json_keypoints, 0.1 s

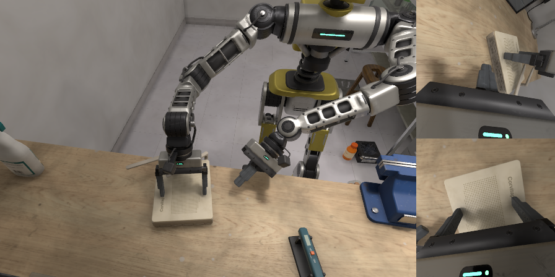R 582 -386 35, 35 7 -93, 21 -98 0, 109. L 525 -233 34, 56 -59 -58, -24 -79 56, 0. Camera 936 -241 675, -66 -13 -74, -17 98 -2
{"right": {"points": [539.6, -394.8, 146.7, 568.1, -322.6, 34.6, 595.5, -449.0, 34.8]}, "left": {"points": [457.8, -162.3, 104.3, 523.0, -240.5, 40.0, 527.8, -224.7, 28.8]}}

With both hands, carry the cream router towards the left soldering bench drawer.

{"right": {"points": [536.9, -371.2, 137.5, 563.0, -299.3, 24.5, 591.3, -426.2, 25.0]}, "left": {"points": [461.6, -164.4, 93.2, 526.9, -242.6, 29.1, 531.8, -226.6, 17.8]}}
